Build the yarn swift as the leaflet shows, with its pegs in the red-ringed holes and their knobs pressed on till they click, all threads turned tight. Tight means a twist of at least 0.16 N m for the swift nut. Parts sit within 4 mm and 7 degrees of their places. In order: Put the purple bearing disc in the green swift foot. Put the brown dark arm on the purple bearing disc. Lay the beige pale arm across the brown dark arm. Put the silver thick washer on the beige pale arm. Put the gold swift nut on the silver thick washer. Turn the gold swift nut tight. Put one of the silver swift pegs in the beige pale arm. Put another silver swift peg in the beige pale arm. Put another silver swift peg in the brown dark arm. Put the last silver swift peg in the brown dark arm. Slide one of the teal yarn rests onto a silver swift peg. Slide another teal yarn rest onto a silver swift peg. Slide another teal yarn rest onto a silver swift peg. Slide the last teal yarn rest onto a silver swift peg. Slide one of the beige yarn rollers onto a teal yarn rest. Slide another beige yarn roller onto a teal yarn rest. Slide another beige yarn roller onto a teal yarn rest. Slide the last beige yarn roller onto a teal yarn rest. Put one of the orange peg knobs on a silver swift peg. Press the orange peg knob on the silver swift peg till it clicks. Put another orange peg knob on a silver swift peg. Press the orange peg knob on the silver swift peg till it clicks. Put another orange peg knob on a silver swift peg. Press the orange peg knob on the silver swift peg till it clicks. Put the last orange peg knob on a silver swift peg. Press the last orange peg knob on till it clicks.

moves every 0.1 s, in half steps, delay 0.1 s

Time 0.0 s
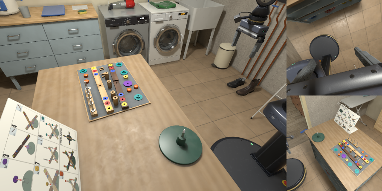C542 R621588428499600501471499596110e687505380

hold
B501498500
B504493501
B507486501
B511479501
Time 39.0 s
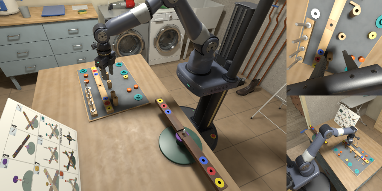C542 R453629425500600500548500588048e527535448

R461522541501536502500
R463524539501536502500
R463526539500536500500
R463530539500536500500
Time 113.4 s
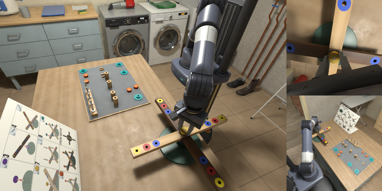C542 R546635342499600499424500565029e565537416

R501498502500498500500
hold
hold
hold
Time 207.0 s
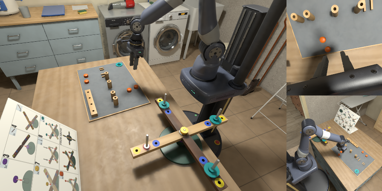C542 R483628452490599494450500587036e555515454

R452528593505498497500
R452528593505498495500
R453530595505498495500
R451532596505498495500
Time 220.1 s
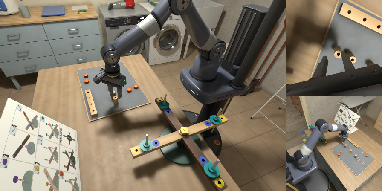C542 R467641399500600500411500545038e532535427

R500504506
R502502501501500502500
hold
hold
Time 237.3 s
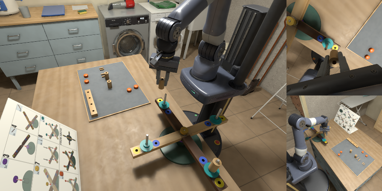C542 R531606381499600500402499518023e582507437

R596470458499466498500
R598472457499466498500
R598474457499466498500
R598478457499468498500
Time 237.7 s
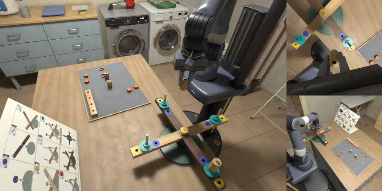C542 R550600373499600500400499495023e589506441

R598482455499468498500
R598486455498468499500
R593496459498468499500
R583506463499472498500
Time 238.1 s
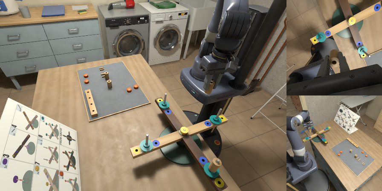C542 R575597362499600500405499467023e592506440

R559518472499482498500
R531524484500492500500
R513518494
R502508499
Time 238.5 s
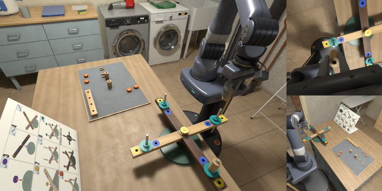C542 R584601358499600500409499459023e593507435

hold
hold
hold
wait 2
R497500505
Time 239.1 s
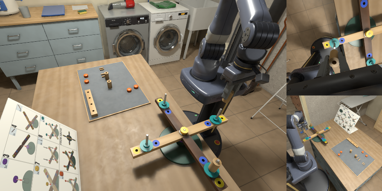C542 R583601358499600500409499459023e593507435

hold
hold
hold
R498520501
R498540501
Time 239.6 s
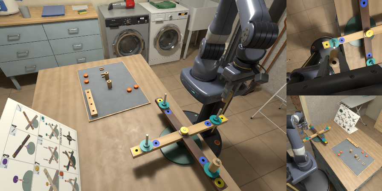C542 R583602358499600500409499459023e593507434

R498548501
R498544501
R499532502
R499516502
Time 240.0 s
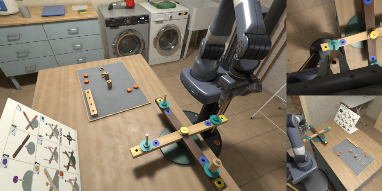C542 R583613358499600500409499459023e592508429

R501510502
R501510502
R501520502
R499530502
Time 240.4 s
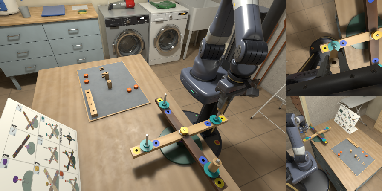C542 R583615358499600500409499459023e592509428

R499534502
R499534502
R499534502
R499532502
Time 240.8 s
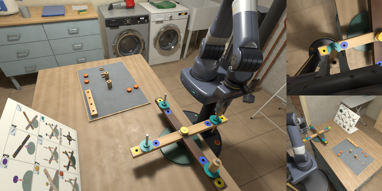C542 R583623358499600500409500459023e591510423

R501522502
R501510502
R501504502
R499502502
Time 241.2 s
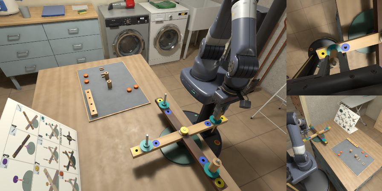C542 R583627358499600500409499459023e591511420

hold
hold
R501500502498500499515
hold
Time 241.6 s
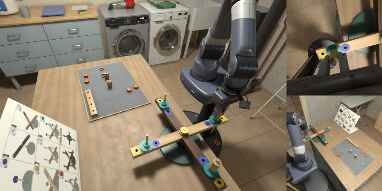C542 R583628358500600499409500459029e591511420

R499498502500500500500
hold
hold
hold
R501482502
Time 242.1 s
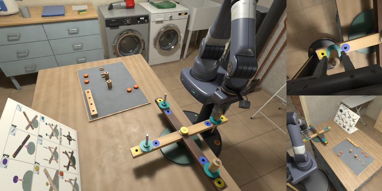C542 R583628358500600499409499459038e591511420

R499462502
R495438505
R486424510500502500500
R458432528500514500500
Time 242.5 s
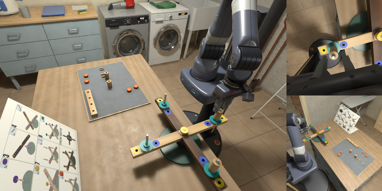C542 R580613360500600499408499461038e592508429

R429454544500524500500
R413478554500530500500
R410492557500530500500
R410502557502530499500
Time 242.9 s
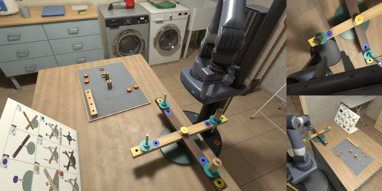C542 R562609371500600499402500482038e590506438

R408508558501530502500
R408512558501530502500
R410514557501530502500
R409518555501530502500
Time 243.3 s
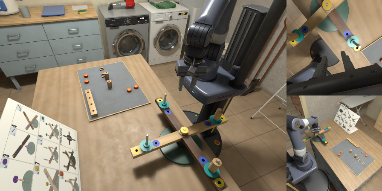C542 R544611381500600499400500502038e586507440

R409520555500528500500
R409522555502528499500
R409522555502530501500
R409524555501530502500
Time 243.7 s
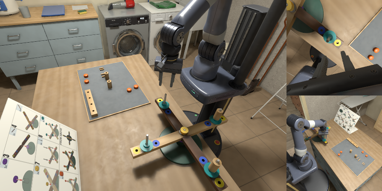C542 R521616395500600499404500527038e577508438

R409526555501530502500
R409526555501530502500
R411526555501530502500
R411528555501530502500
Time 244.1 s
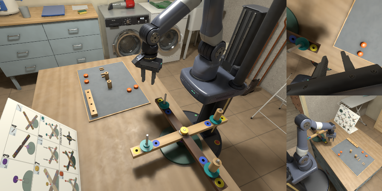C542 R504621405500600499411500546038e565512437

R411528553501530502500
R411530555501530502500
R413530554500528500500
R413532554500530500500
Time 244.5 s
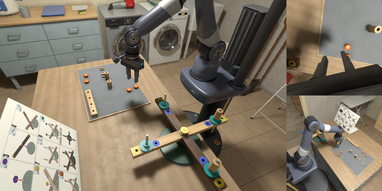C542 R481629418500600499426501567038e549519438

R414530552502530501500
R413532554502530501500
R415534554501528502500
R420534550501528502500
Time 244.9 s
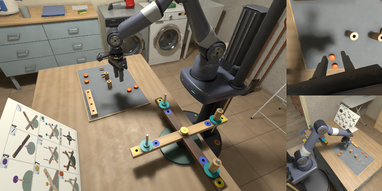C542 R465635428500600500440500580038e534529441

R430530541501524502500
R450526530500514500500
R468520521500506500500
R486512510501502502500
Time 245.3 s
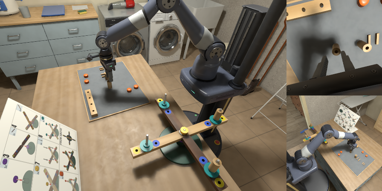C542 R453641435500600500451500587038e525539444

R497504503
hold
hold
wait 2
R506498500
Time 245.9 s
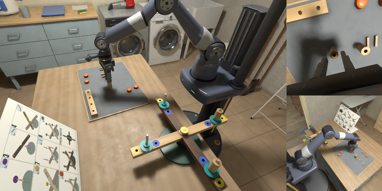C542 R452642435499600500451499587038e525539444

hold
hold
hold
R502506499
R502518501
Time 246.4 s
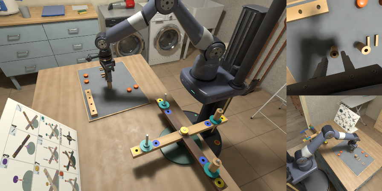C542 R452642435499600500451499587038e525539444

R502528501
R502534501
R502532501
R502522501
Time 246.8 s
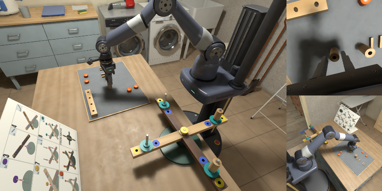C542 R453649435500600500451499587038e522542444

R502514501
R502506501
R502502499
hold
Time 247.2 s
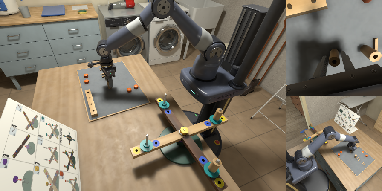C542 R453652435499600500451499587038e522543444

R502498501498500501462
hold
hold
hold
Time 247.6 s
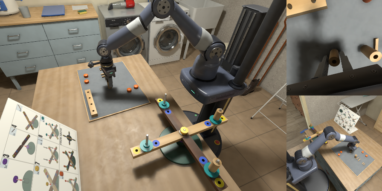C542 R453652435499600500451500587026e522543444

hold
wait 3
R502482499
R505464497
R523448486500502500500
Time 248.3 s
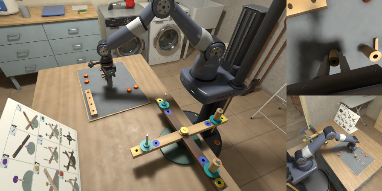C542 R453649435499600500451500587025e523541444

R544440470
R559438457500502500500
R569442448500502500500
R574444445
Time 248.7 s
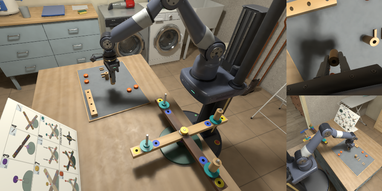C542 R465635426499600500452500588025e535529441

R577448446499502498500
R577450446499504498500
R578450444
R578450442500504500500
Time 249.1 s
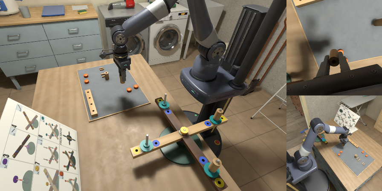C542 R480625416499600500454500589025e550519437

R578452442
R578456444499502498500
R578456444499502498500
R578456444498504499500
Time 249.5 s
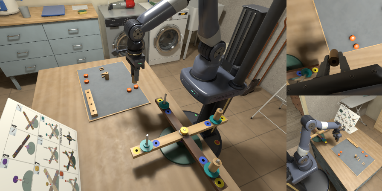C542 R497615403499600500456500590025e564512436

R580456442
R580456442500502500500
R578460442500502500500
R574466445499504498500
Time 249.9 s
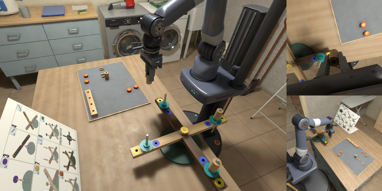C542 R514606390499600500458500591025e576509437

R568472451
R550482464
R535492476
R518498489
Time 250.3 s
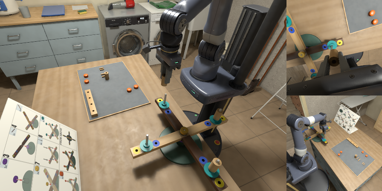C542 R528601380499600500459500591025e581508437

R503502497
hold
hold
hold
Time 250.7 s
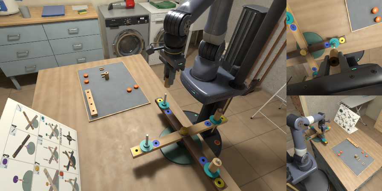C542 R529601379500600499459500591025e581508437

hold
hold
hold
R499500504
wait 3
R501520502
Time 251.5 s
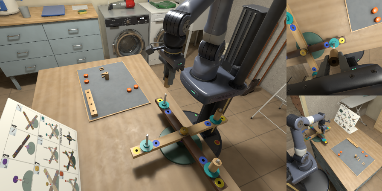C542 R528601379500600499459500591025e581508437

R501540502
R501548502501500502500
R501546502
R501532502
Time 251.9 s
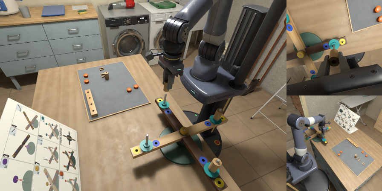C542 R529611379499600500459500591025e578509434

R501516502
R501510502
R501510502
R501520502
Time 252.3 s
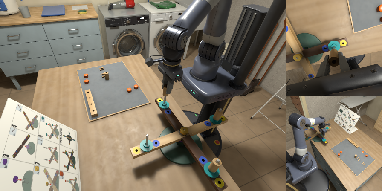C542 R528614379499600500459500591025e577509432

R501530502
R501534502
R501534502
R501534502
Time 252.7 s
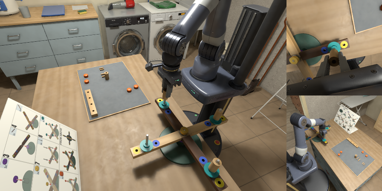C542 R529621379499600500459500591025e574511429

R501534502
R501522502
R501512502
R501504502
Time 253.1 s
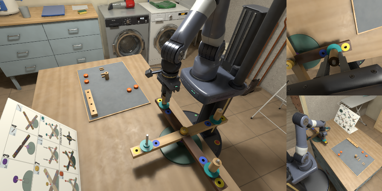C542 R529627379499600500459500591025e572512427

R501502502
hold
hold
R501498502500500500513
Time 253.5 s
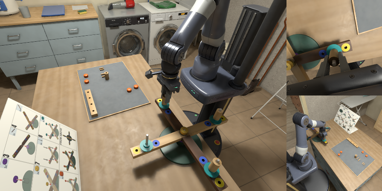C542 R529628380499600500459500591025e572512427

hold
hold
hold
hold
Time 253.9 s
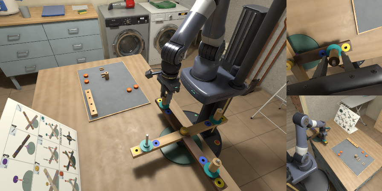C542 R529627380499600500459500591038e572512427

hold
R499484502
R499464502
R496442507
R488432516
R463448539
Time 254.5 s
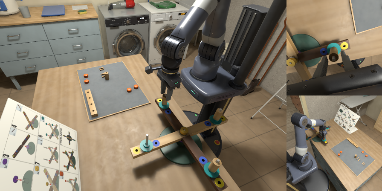C542 R527616381499600500459500591038e576510432

R437474560
R424494572
R424506574500498500500
R426514571
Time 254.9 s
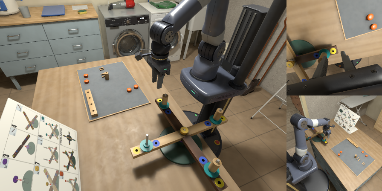C542 R512614395499600499458500591038e572510436

R426518571
R425520570500498500500
R425522570
R425524570
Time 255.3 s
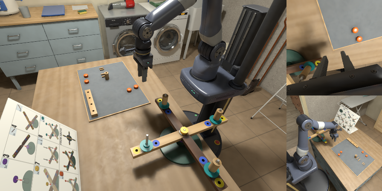C542 R497617408500600499457501590038e561513438

R426526571
R427526569
R427528569501498502500
R429528569
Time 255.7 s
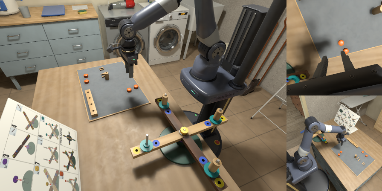C542 R480623423500600499457501590038e548519442

R429528569
R427530569
R429532569502498499500
R429532569
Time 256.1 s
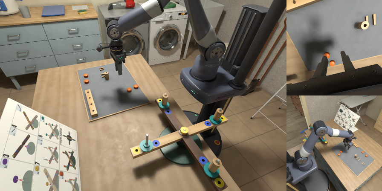C542 R464630438500600499456500590038e535528447

R431532566
R436534563
R446532554501498502500
R459528540
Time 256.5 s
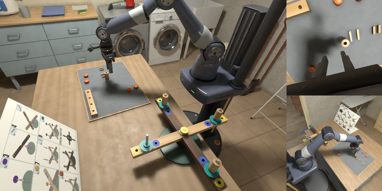C542 R449638452500600500455500590038e523541454

R475520523
R489512511
hold
R502500499
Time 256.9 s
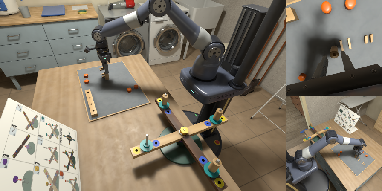C542 R444642457500600500455500589038e520545455

hold
hold
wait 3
R504498499
hold
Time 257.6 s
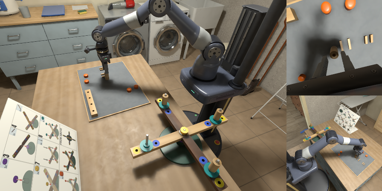C542 R444642457499600500455500589038e520545455

hold
hold
R502514501
R502532501
R504540501
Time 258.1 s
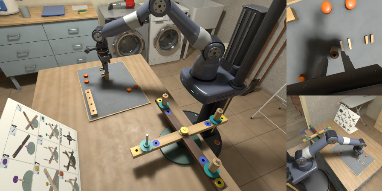C542 R444646457500600500455500589038e519546455

R502536501
R502524499
R502512499
hold
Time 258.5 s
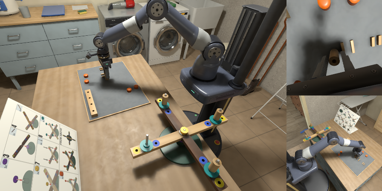C542 R444652457499600500455500589038e518549455

hold
hold
R502498501500500500462
hold
hold
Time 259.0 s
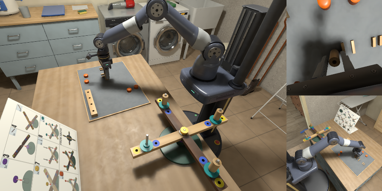C542 R444652457499600500455500589028e518549455

hold
hold
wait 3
R502482499
R503464495
